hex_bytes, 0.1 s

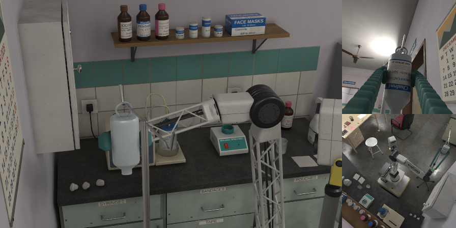R -118 607 1057, 12 -49 -86, -99 0 -14, 73. Camera 1308, 0 45 89, 100 0 0

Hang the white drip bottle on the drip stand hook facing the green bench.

8008017FF8098037FE862
